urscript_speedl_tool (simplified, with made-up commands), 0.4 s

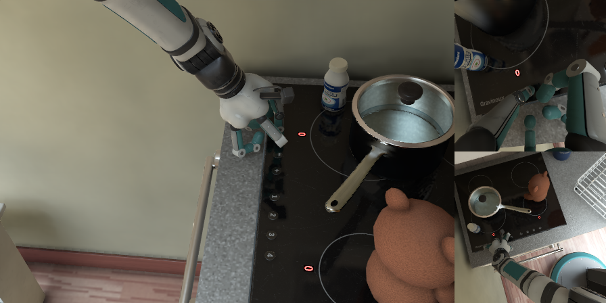R 60 759 714, 53 85 3, -84 53 -11, 20, tips 0 -1 147, 26 -9 109, 16 22 109, -16 21 108, -25 -8 108. Camera 779, -3 75 66, 100 4 0

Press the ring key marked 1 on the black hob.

speedl(in_tool([0.128, 0.036, -0.100, 0.09, 0.01, 0.00]), a=5)
rq_move(222)
set_thumb([0.000, 0.003, -0.003])
set_index([0.000, 0.000, 0.000])
set_middle([0.000, 0.000, 0.000])
set_ring([0.000, 0.000, 0.000])
set_little([0.000, 0.000, 0.000])
